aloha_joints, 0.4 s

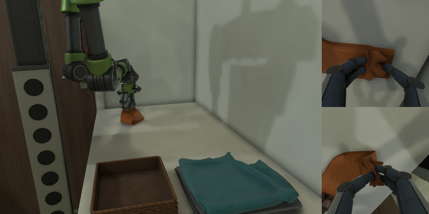R joints -64 8 89 -13 -72 -153, 285 184 89, -17 -14 -98, -77 -60 22, 0, tips 0 -5 141, 12 7 144, -12 7 144. L joints 22 -12 98 -35 -72 -108, 359 391 20, 0 -6 -100, 6 100 -6, 40, tips 0 29 146, 12 -28 146, -12 -28 146. Torso joints 723. Base. Camera -12 -1067 469, 35 89 -28, 93 -38 -3
[0.386, -0.211, 1.710, -0.606, -1.251, -1.892, 0.31, 0.000, 0.029, 0.146, 0.012, -0.028, 0.146, -0.012, -0.028, 0.146, -1.125, 0.143, 1.548, -0.220, -1.263, -2.664, 0.00, 0.000, -0.005, 0.141, 0.012, 0.007, 0.144, -0.012, 0.007, 0.144, 0.723, 0.000, 0.000, 0.000]

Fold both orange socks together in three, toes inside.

[0.386, -0.211, 1.708, -0.605, -1.250, -1.892, 0.32, 0.000, 0.030, 0.146, 0.012, -0.028, 0.147, -0.012, -0.028, 0.146, -1.090, 0.236, 1.404, -0.159, -1.258, -2.736, 0.00, 0.000, 0.010, 0.133, 0.012, -0.006, 0.138, -0.012, -0.007, 0.138, 0.722, 0.000, 0.000, 0.000]
